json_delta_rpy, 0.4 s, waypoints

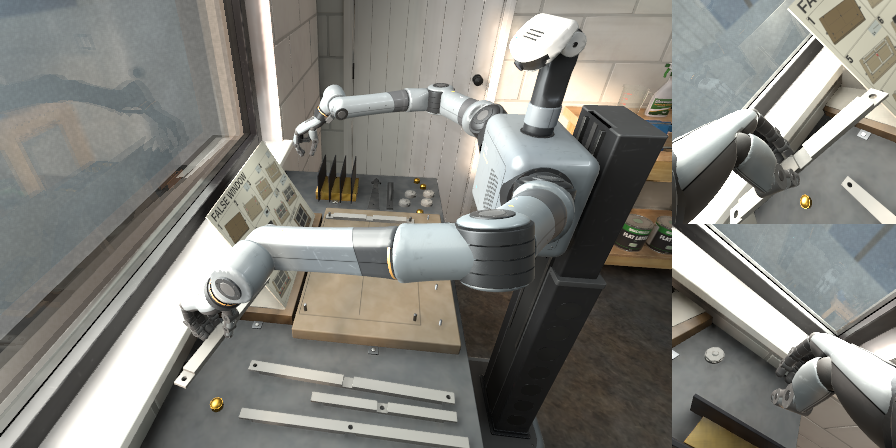R 661 -435 129, 0 1 -100, 100 -1 0, 19, tips 17 29 124, 25 64 125, 6 64 124, -13 40 67. L 675 395 140, 2 -1 -100, -94 34 -2, 18, tips 17 -20 124, 24 -56 125, 6 -54 124, -13 -52 122. Base. Camera 379 858 718, 11 -81 -57, -99 -13 -1

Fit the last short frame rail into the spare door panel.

{"right": {"position": {"x": 0.5, "y": 0.3, "z": -0.2}, "thumb": {"thumb_x": 0.0, "thumb_y": 0.1, "thumb_z": 0.0}, "index": {"index_x": -0.2, "index_y": -0.8, "index_z": -0.5}, "middle": {"middle_x": 0.0, "middle_y": -0.3, "middle_z": -0.3}, "ring": {"ring_x": 0.0, "ring_y": -0.2, "ring_z": 0.2}}, "left": {"position": {"x": -30.0, "y": -24.2, "z": 4.4}, "rotation": {"roll": 0.1, "pitch": 0.3, "yaw": -16.4}, "grip": 0.04, "thumb": {"thumb_x": 3.9, "thumb_y": -36.7, "thumb_z": -12.0}, "index": {"index_x": -2.0, "index_y": 20.1, "index_z": -9.3}, "middle": {"middle_x": 0.0, "middle_y": 7.2, "middle_z": -3.4}, "ring": {"ring_x": 0.0, "ring_y": 5.1, "ring_z": -2.4}}}
